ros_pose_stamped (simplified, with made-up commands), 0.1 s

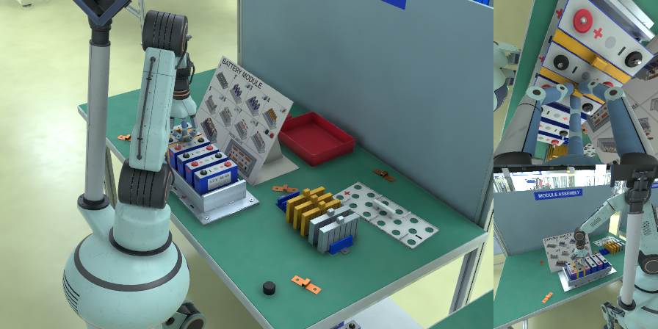R 238 318 133, 2 -2 -100, 100 1 2, 9, tips 0 -12 144, 12 6 145, -11 5 145. Base. Camera -502 -1191 1153, 45 70 -56, 84 -54 0
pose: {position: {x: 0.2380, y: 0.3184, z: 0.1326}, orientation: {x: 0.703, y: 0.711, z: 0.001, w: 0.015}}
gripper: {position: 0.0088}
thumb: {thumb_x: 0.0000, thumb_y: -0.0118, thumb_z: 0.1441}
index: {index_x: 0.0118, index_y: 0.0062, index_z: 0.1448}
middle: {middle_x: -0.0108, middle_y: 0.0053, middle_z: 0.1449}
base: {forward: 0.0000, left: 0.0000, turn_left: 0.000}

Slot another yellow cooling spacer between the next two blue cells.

pose: {position: {x: 0.2374, y: 0.3189, z: 0.1323}, orientation: {x: 0.704, y: 0.711, z: 0.001, w: 0.015}}
gripper: {position: 0.0004}
thumb: {thumb_x: 0.0000, thumb_y: -0.0050, thumb_z: 0.1407}
index: {index_x: -0.0006, index_y: 0.0019, index_z: 0.1388}
middle: {middle_x: 0.0017, middle_y: 0.0007, middle_z: 0.1379}
base: {forward: 0.0000, left: 0.0002, turn_left: 0.000}
